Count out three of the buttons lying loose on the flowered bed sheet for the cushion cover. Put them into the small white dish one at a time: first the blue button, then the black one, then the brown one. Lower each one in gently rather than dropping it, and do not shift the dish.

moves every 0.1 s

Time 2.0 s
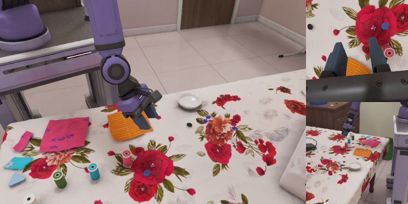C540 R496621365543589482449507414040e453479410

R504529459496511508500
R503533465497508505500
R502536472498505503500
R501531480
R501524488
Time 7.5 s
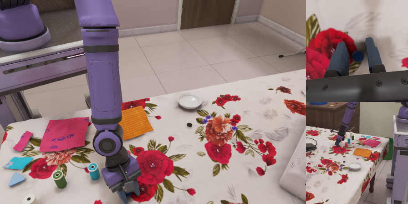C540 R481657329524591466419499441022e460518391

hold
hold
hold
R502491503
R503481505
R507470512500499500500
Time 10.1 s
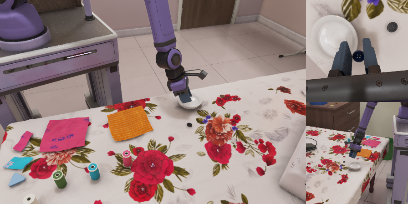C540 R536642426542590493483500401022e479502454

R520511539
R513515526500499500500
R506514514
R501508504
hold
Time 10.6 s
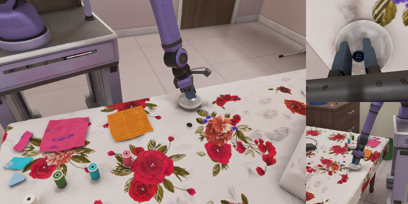C540 R543649438542591494487500401022e482509462

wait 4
R498499499
hold
hold
R499499500
hold
R499499500
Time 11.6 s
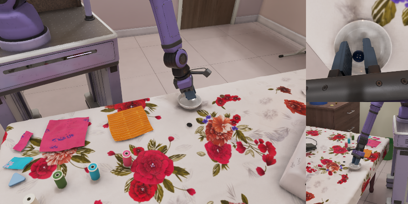C540 R543649438542591494486500401022e482509462

R499503499
R498508497
R498510496
R498510497e503510498
R499507499e502508498
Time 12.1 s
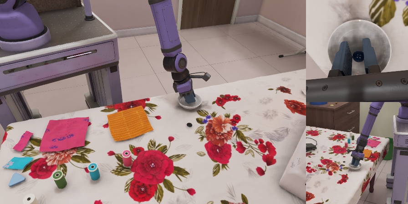C540 R542653436542591494486500401022e483513461

R499505500e502506500
R499502500e501504500
R499500500500500500510e501502500
R500499500500500500504e500501500
Re500501500
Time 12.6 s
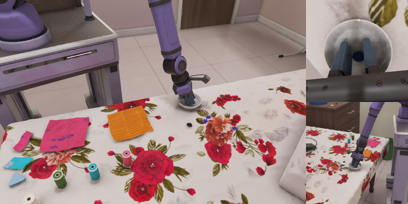C540 R542655436542591495487500401022e484515461

R499499500
hold
hold
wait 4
R499499501
hold
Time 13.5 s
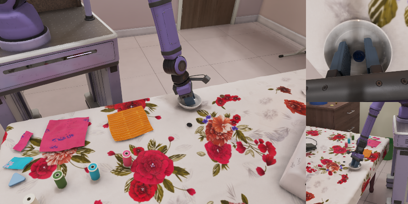C540 R542655436542591494487500401026e484515461

hold
hold
R499489499
R499480495500500500514
R499475480500503499500
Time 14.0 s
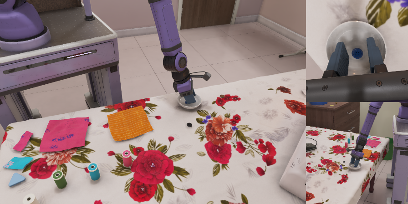C540 R542650434542591494486500401040e483511460

R498476465500506499500
R497484453500509500500
R497494448500510500500
R497505449500509500500
R498512456500507500500
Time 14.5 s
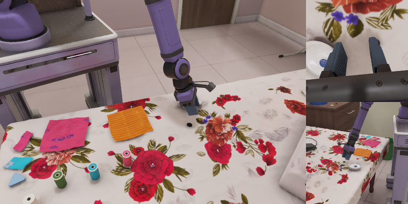C540 R541647409541591488470500404040e480507442

R498515469500505500500
R499515487e503516490
R500509498e503510499
Re501504500
R499499501
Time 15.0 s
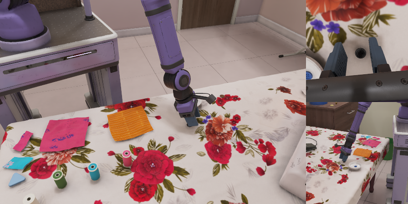C540 R540652403540591486468500405040e480514435

hold
hold
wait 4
R499503501
R499507501
R498509500
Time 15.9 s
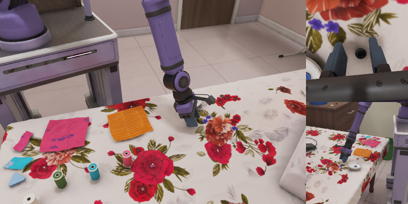C540 R540654403540591487468500405040e481515436

R498508500
R498507500
R499504500
R500501500
R500502500500500500479
hold
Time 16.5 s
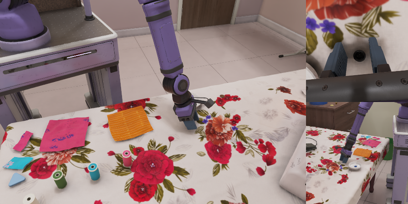C540 R540657403540591486468500405040e482518436

R500502500500500499500
hold
hold
hold
hold
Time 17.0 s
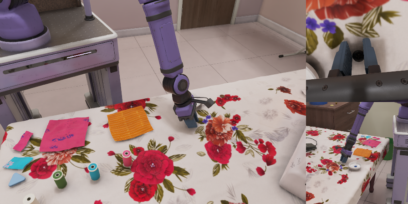C540 R540657403540590486468500405022e482518437

hold
R500495500
R500486501
R500474508500498500500
R500467517500496500500
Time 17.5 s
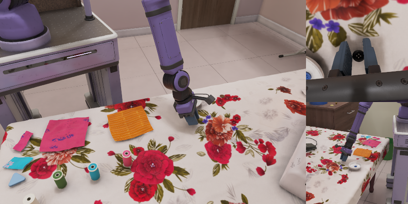C540 R540652404541590487469500405022e481513437

R502470530500494500500
R502479540500492500500
R502490545500492501500
R502497547500492500500e502496528
R502503545500494500500
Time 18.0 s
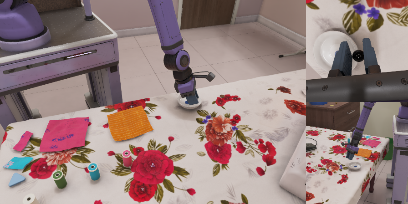C540 R542643425542590492482500402022e480504449

R501508538500496500500
R501511525
R500511512500499500500
R499507506
R499501502
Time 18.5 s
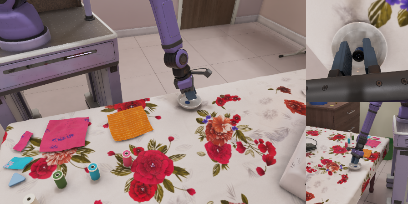C540 R543648436542591494486500401022e482508459

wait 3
R499499500
hold
R498499499
hold
hold
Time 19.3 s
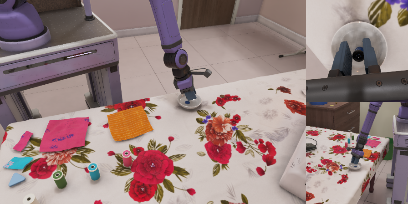C540 R543648436542591494486500401022e482508459

hold
R499503500
R499508500
R499510501
R499509501
R499507500
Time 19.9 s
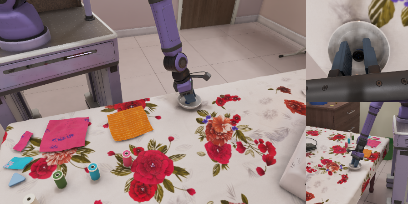C540 R543652436542591494486500401022e483512460

R499505500
R499502501
R499501501500500500510
R499500501500500500504
hold
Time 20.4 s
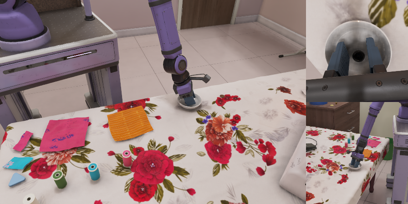C540 R542655436542591494486500401031e484514461

hold
hold
hold
R502489501
R507480503500500499514
R521477507500499499500
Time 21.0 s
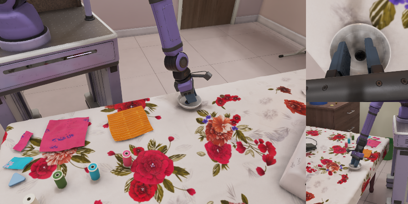C540 R544650437542590494486500401038e483511460

R534480512500498499500
R544485515500497499500
R548491518500496499500
R551496518500496498500
R549500518500496498500e506537477
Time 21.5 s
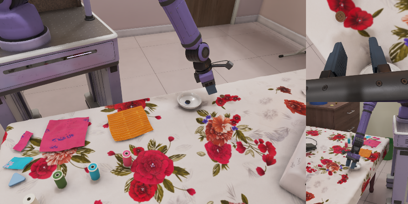C540 R568645445544590496492500400040e483517443

R546506517500497498500
R542511515500498499500
R527515510
R512515505500499499500
R503510503
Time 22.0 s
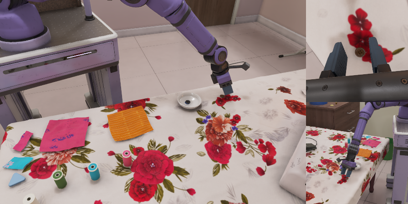C540 R586651451545589498495500400040e485538439

hold
R499499500
hold
R499500500
R498503500
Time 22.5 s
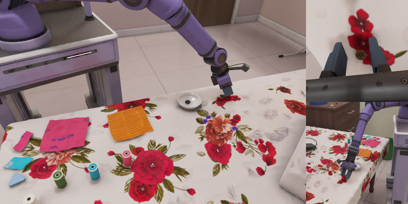C540 R586652451545589498496500400040e486539439

R497507500
R496509500
R496509500
R497507500
R499504500
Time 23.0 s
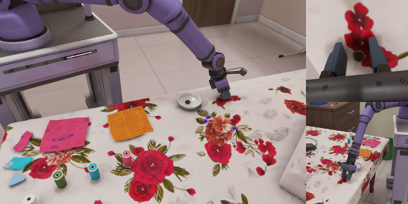C540 R585657450545589498496500400040e486543440

R499502500
hold
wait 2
R499501500500500500479
hold
hold
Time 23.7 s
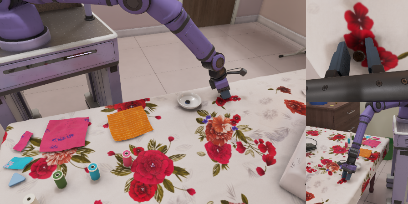C540 R585657450545589498496500400023e486543440

hold
hold
hold
R499494500
R497485499
R492472497500501500500
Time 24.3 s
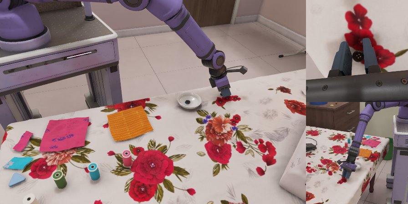C540 R584654450545589498495500400022e486540440

R483467495
R472469491500502501500
R462477487501503501500
R456486485500503502500
R454494485500503502500
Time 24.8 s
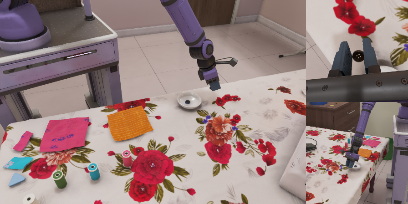C540 R567642444544590496491500400022e482515442

R453499485500504502500
R454503486500504502500
R458508487e499491531
R463511488e501499527
R475514491499501500500e503506518
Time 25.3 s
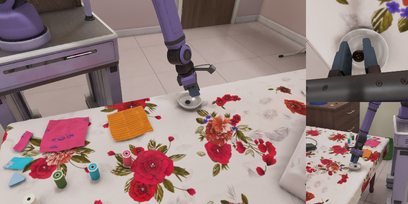C540 R545645437542590494486500401022e481506457

R488513496e503510510
R495508499e502507504
Re501502501
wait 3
R499503501
R499507501
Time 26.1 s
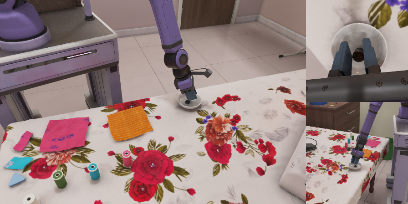C540 R543649436542590494486500401022e482509460

R499508501
R499507501
R500505501
R499504500
R499502500
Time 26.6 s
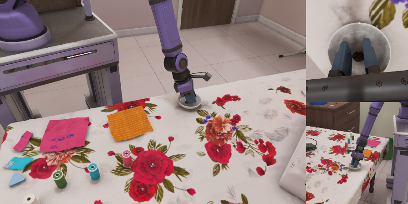C540 R543653436542590494486500401022e483513461

R499500501500500500510
R499499501500500500504
R499499500
hold
hold
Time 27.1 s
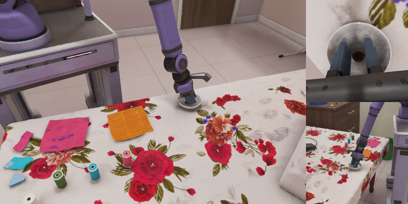C540 R543653436542591494486500401026e483513461

hold
R499492500
R499483501500500500540
R497473501500500500540
R495465501500500500540
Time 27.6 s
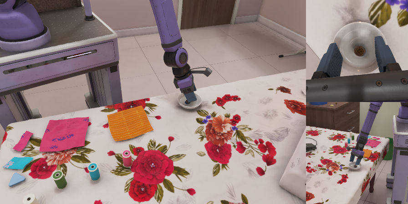C540 R542645436542591494486500401069e482508460

R491459501500500500536
R487458502
R485459502
R484465502
R487474501
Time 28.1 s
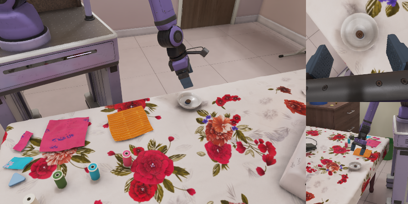C540 R536625437542590494486500401094e473488459

R491483501
R496492501
hold
hold
hold
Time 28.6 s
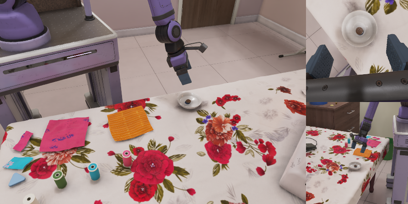C540 R534622437542591494486500401094e470484459

hold
hold
hold
hold
hold
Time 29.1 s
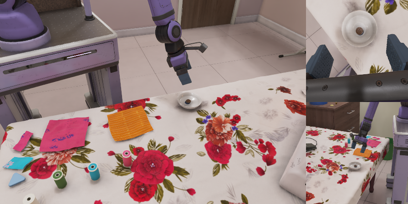C540 R535622437542591494486500401094e470484459

done
